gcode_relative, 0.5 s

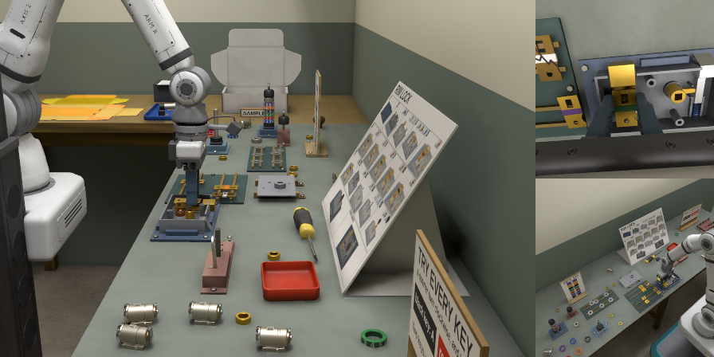R 11 -378 40, 0 1 -100, -100 3 0, 27. Base. Camera -1219 -508 452, 96 -2 -29, -2 -100 0

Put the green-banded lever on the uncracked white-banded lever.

G91 G1 X0.0 Y-0.3 Z-7.0 A0.0 B0.0 C0.0 S0.0
